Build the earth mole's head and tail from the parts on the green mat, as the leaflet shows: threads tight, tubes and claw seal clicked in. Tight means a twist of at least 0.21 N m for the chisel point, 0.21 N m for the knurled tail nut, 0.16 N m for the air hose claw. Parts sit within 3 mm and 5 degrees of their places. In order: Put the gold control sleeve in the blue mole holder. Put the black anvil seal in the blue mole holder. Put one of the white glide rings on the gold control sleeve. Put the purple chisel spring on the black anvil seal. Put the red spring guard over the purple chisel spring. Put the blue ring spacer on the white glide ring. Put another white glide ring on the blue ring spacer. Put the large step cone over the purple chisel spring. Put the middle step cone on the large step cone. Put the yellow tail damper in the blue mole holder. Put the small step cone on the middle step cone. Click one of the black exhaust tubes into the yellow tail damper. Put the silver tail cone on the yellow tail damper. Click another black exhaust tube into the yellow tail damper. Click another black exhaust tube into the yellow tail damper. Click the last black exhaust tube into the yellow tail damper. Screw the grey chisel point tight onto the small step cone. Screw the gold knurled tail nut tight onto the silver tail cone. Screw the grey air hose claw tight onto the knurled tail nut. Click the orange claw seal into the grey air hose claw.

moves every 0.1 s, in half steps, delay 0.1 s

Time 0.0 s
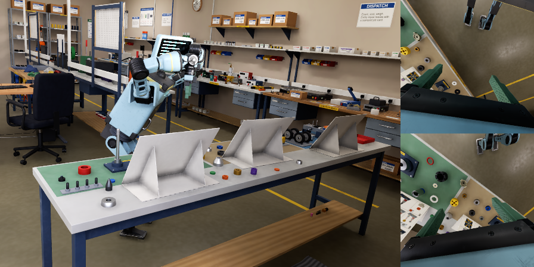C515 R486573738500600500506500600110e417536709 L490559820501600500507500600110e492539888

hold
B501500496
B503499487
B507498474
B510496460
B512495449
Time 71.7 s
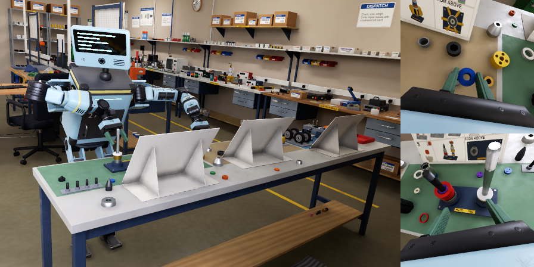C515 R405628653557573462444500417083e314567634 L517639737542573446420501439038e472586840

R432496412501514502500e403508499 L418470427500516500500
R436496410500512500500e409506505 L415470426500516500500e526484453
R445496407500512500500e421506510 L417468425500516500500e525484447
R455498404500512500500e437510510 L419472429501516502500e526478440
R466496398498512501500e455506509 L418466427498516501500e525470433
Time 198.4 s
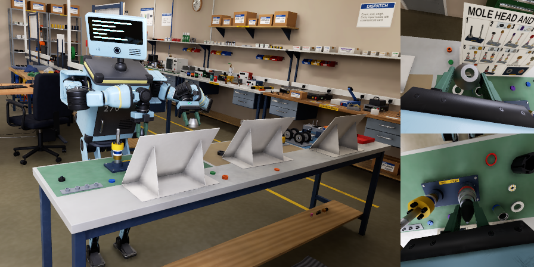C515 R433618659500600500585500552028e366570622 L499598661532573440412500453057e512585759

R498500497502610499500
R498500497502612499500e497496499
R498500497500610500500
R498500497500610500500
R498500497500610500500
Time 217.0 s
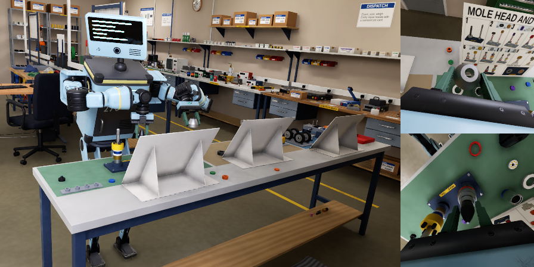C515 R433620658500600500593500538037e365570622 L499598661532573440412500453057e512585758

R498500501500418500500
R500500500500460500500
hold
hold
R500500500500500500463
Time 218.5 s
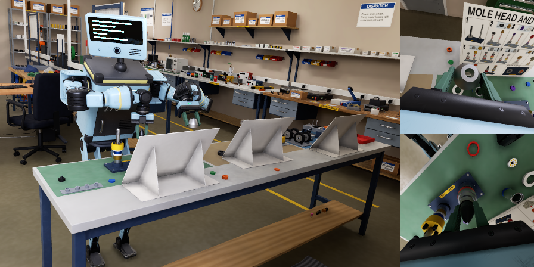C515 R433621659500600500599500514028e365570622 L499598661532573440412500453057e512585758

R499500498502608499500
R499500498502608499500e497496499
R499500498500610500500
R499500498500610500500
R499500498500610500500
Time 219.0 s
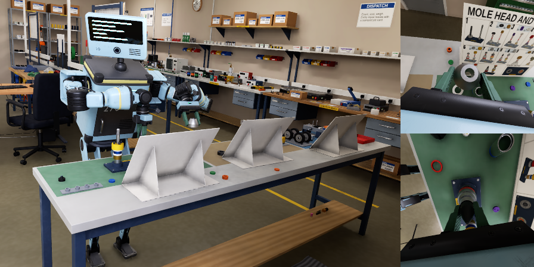C515 R433621659500600500555500416028e365570622 L499598661532573440412500453057e512585759

R499500498500608500500
R499500498500608500500
R499500498502608499500
R501500497501608497500e496496497
R501500497500610500500
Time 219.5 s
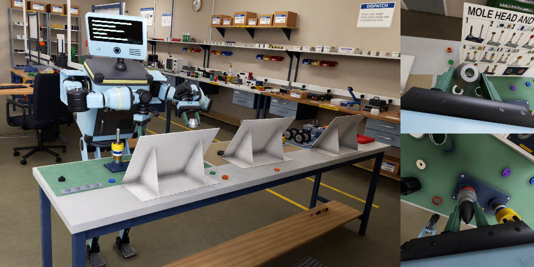C515 R433621659499600500467500406028e366571622 L499598661532573440412500453057e512585759

R501500497500608500500
R500500496500608500500
R498500497500608500500
R498500497502608499500
R498500497501610497500
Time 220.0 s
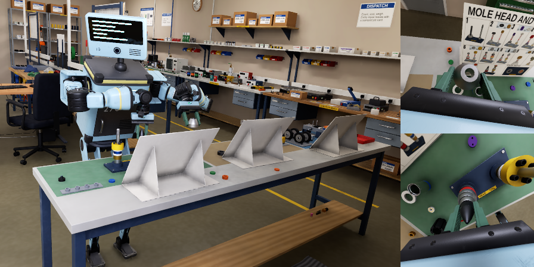C515 R433621659499600500402499479028e366571622 L499598662532573440412500453057e512585758

R498500497499608498500
R498500497500610500500e497496499
R498500497500584500500
R498500497500542500500
hold
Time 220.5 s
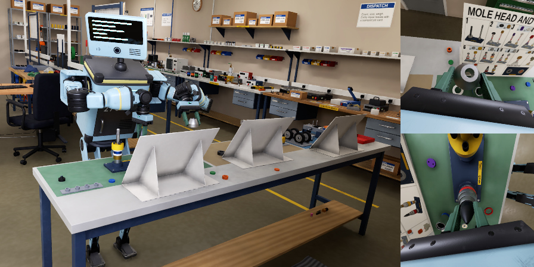C515 R433621659500600500429500570028e366571622 L499598661532573440412500453057e512585759

hold
R498500497500500500510
R498500497500500500508
hold
hold
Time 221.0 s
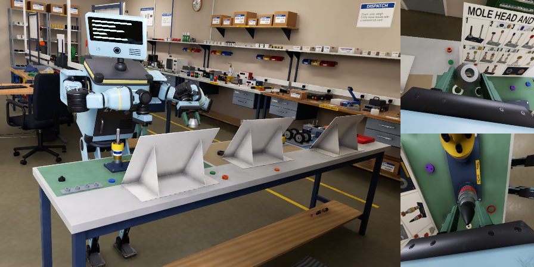C515 R433621658500600500431500572037e365571622 L499598661532573440412500453057e512585759

hold
hold
hold
R500500500500454500500
R500500500500408500500
R498502501500392500500
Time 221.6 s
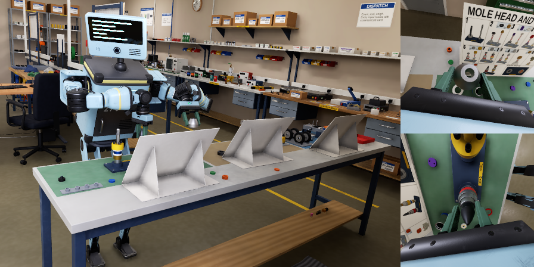C515 R433621658500600500410500544036e365571622 L499598661532573440412500453057e512585759

R498502501500400500500
R500500500499436498500
hold
R500500500500498500500
R500500500500500500464
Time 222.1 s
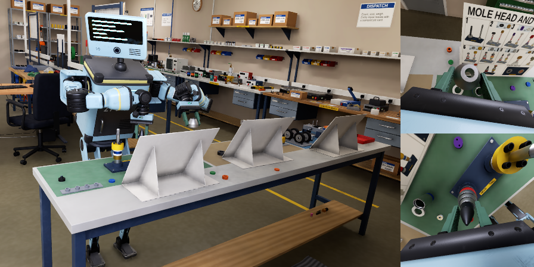C515 R433621658500600500400500498036e365572622 L499598661532573440412500453057e512585759

hold
hold
R498502501
R498502501500506500500
R498502501500534500500
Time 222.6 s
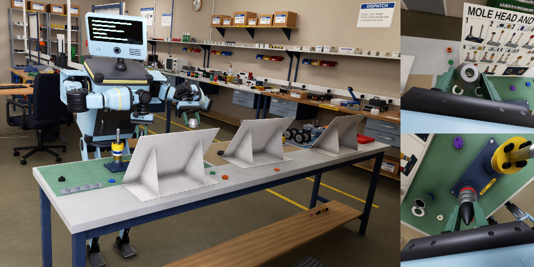C515 R433621658500600500400500499028e365572622 L499598661532573440412500453057e512585759

R498502501500564500500
R498502501500578500500e500496500
R500502500500578500500
R500502500500548500500
R500502500499518498500
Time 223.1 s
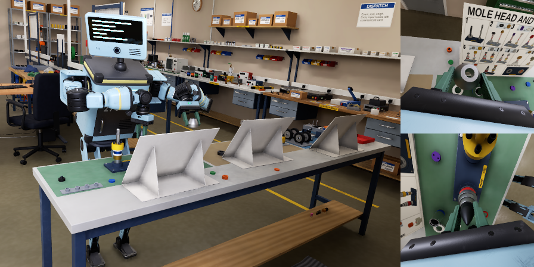C515 R433621658499600500415499552028e366571622 L499598661532573440412500453057e512585759

hold
hold
R500502500499500498510
R500502500499500498509
hold
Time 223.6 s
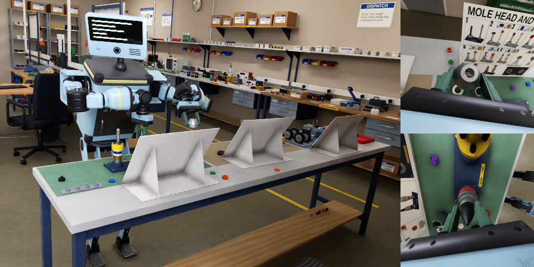C515 R433621658499600500417499555038e366571622 L499598661532573440412500453057e512585759

hold
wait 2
R500500500500454500500
R500500500500408500500
R500502500500392500500
R500502500500402500500
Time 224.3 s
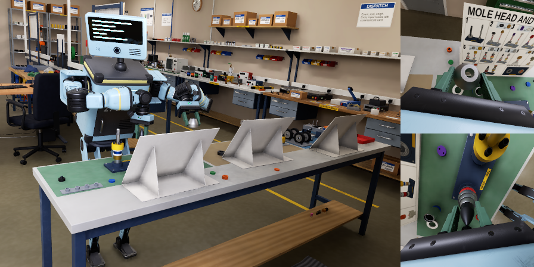C515 R433621658500600500403500524037e365571622 L499598661532573440412500453057e512585759

R500502500500438500500
R500500500500476500500
hold
R500500500500500500463
hold
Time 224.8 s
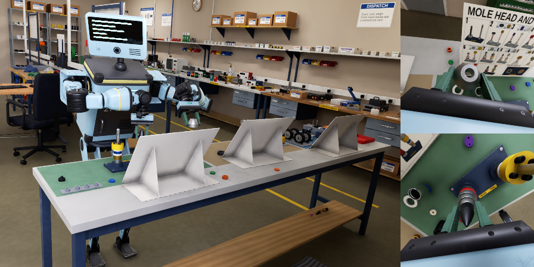C515 R433622658500600500403500476037e365572622 L499598661532573440412500453057e512585759

R498500501
hold
R498500501500506500500
R498500501500536500500
R498500501500568500500
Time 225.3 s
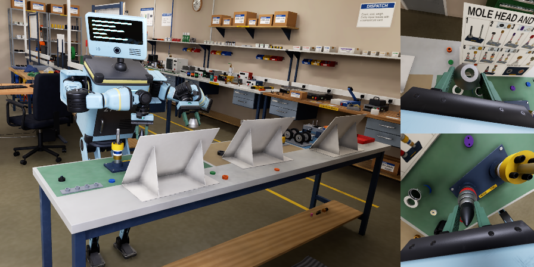C515 R433622658500600500402500478032e365572622 L499598661532573440412500453057e512585759

R498500501500584500500
R500500500500580500500
R500500500500548500500e503494501
R500500500500518500500
hold
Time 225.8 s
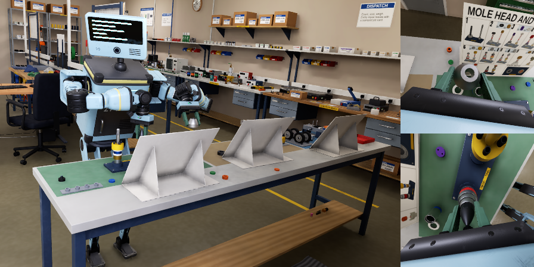C515 R433622658500600499408500539032e365572622 L499598661532573440412500453057e512585759

hold
R500500500500498500510
R500500500500500500504
R500500500500500500500
hold
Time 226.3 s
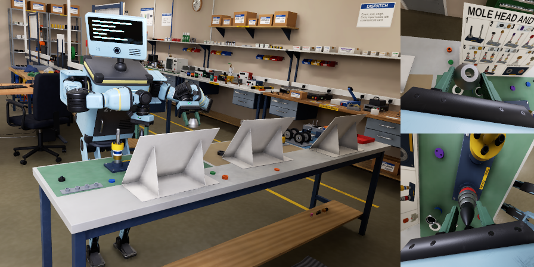C515 R433622658500600500409500540036e365571622 L499598661532573440412500453057e512585759

hold
hold
R500500500500454500500
R500500500500408500500
R500500500500392500500
R498500501500390500500
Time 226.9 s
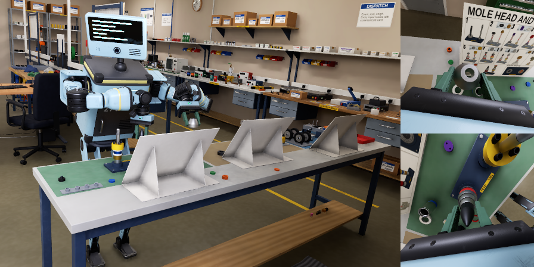C515 R433622658500600500400500497036e365572622 L499598661532573440412500453057e512585759

R498500501498390501500
R500502500498390501500
R500502500500390500500
R500500500500398500500
R500500500500436500500
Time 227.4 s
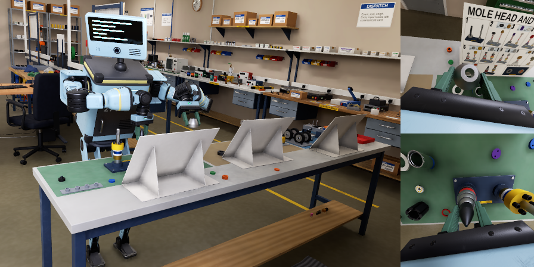C515 R433622658500600500451500413036e365572622 L499598661532573440412500453057e512585759

R500500500500478500500
hold
R500500500500500500464
hold
hold
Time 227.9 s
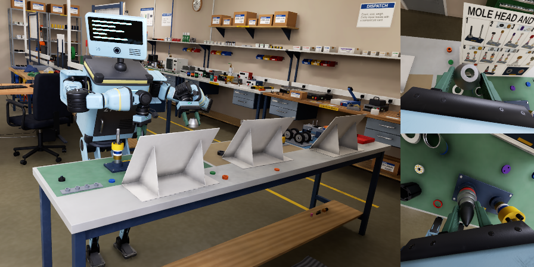C515 R433622659500600500468500405033e365572622 L499598661532573440412500453057e512585759

hold
R499500498500508500500
R499500498500544500500
R499500498500582500500e496494497
R499500498500602500500
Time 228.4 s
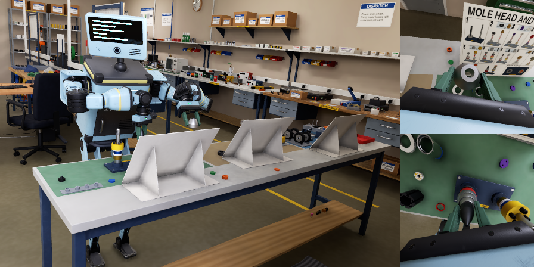C515 R433622659500600501448500414033e365572622 L499598661532573440412500453057e512585759

R499500498500606500500
R499500498500604500500
R499500498500604500500
R499500498500604500500
R499500498500602500500
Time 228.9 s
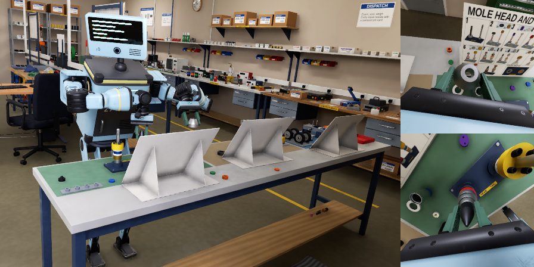C515 R433622659500600500400500505033e365572622 L499598661532573440412500453057e512585758

R499500498500604500500
R499500498500596500500e500496500
R499500498500560500500
hold
hold
